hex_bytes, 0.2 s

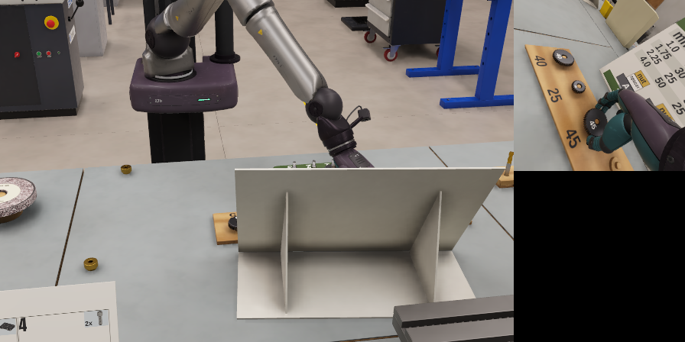R 226 669 1091, 0 100 0, 67 0 -74, 54, tips 15 12 124, 24 81 126, 6 81 125, -10 41 66, -22 39 60. Base. Camera 699, 0 47 88, 100 0 0

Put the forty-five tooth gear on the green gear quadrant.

80080080080080080098080D7E68037F583E802800843803800800800800800800800800800
